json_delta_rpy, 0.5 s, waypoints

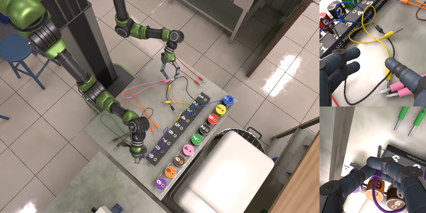R 686 -310 152, 19 -14 -97, -44 88 -21, 0, tips 0 -4 143, 12 0 143, -12 16 148. L 495 178 108, 68 -51 -53, -73 -57 -39, 36, tips 0 27 145, 12 -26 146, -12 -26 147. Base. Camera 855 -362 1369, -21 26 -94, 76 65 1

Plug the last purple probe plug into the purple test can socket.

{"right": {"position": {"x": 131.9, "y": -39.9, "z": -9.2}, "rotation": {"roll": 10.8, "pitch": -24.9, "yaw": -15.0}, "thumb": {"thumb_x": 0.0, "thumb_y": 17.3, "thumb_z": -9.6}, "index": {"index_x": 0.0, "index_y": -9.5, "index_z": -5.0}, "middle": {"middle_x": 0.0, "middle_y": -25.0, "middle_z": -12.0}}, "left": {"position": {"x": 0.0, "y": -0.1, "z": -0.1}, "rotation": {"roll": 0.0, "pitch": -0.1, "yaw": -0.1}, "thumb": {"thumb_x": 0.0, "thumb_y": 0.3, "thumb_z": 0.1}, "index": {"index_x": 0.0, "index_y": 0.7, "index_z": -0.1}, "middle": {"middle_x": 0.0, "middle_y": 0.2, "middle_z": 0.5}}}
